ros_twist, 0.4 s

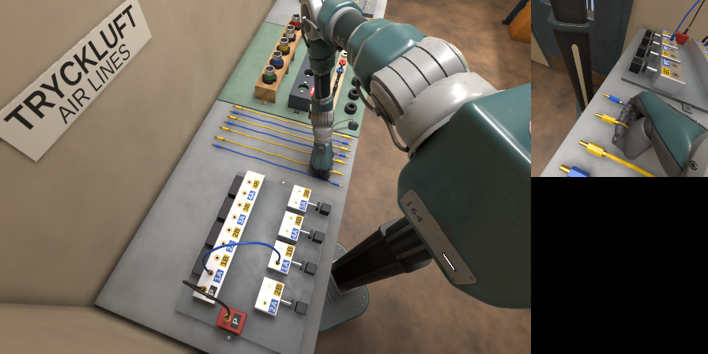R -40 -331 -4, -36 17 -92, 62 78 -10, 0, tips 17 39 106, 19 57 106, 7 43 75, -10 40 66, -21 39 60. Base. Camera 366 25 821, -18 -45 -88, -94 35 2

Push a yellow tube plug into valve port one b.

twist: {linear: {x: 0.000, y: 0.000, z: 0.000}, angular: {x: 0.00, y: 0.00, z: 0.00}}
gripper: {position: 0.000}
thumb: {thumb_x: 0.003, thumb_y: 0.005, thumb_z: -0.007}
index: {index_x: 0.004, index_y: -0.009, index_z: -0.005}
middle: {middle_x: 0.000, middle_y: 0.000, middle_z: -0.008}
ring: {ring_x: 0.000, ring_y: 0.001, ring_z: -0.008}
little: {little_x: 0.000, little_y: 0.000, little_z: -0.004}
cmd_vel: {linear: {x: 0.000, y: 0.000}, angular: {z: 0.000}}
